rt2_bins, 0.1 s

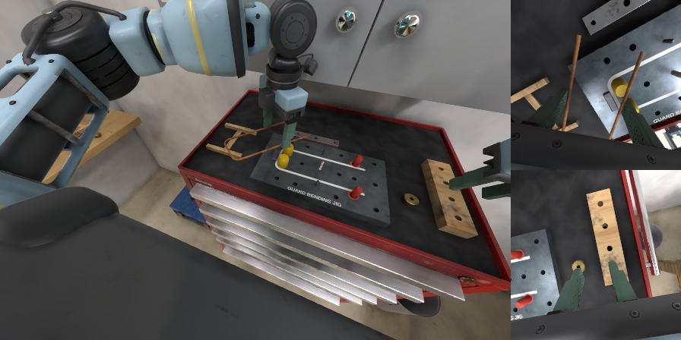R 477 -265 97, 36 0 -93, -1 -100 0, 37. L 528 107 71, 0 0 -100, -67 -75 0, 80. Base. Camera 186 28 343, 59 23 -77, 37 -93 0

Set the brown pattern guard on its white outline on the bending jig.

0 128 128 128 128 128 128 168 126 118 128 127 127 114 93 128 128 128
